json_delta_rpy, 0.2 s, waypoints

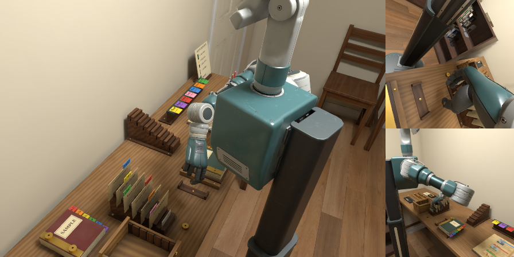R 244 -1 121, 15 13 -98, -83 56 -5, 33, tips 15 23 124, 24 71 125, 7 71 125, -10 40 66, -22 39 60. Base. Camera -295 642 955, 53 -60 -60, -70 -71 9

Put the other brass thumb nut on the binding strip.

{"arm": {"position": {"x": -38.8, "y": 50.0, "z": -20.4}, "rotation": {"roll": -1.2, "pitch": 1.0, "yaw": 4.0}, "thumb": {"thumb_x": 0.0, "thumb_y": 0.1, "thumb_z": 0.0}, "index": {"index_x": 0.2, "index_y": 0.8, "index_z": 0.0}, "middle": {"middle_x": 0.0, "middle_y": -0.1, "middle_z": 0.0}, "ring": {"ring_x": -0.1, "ring_y": -0.2, "ring_z": -0.6}, "little": {"little_x": 0.2, "little_y": 0.0, "little_z": 0.0}}}
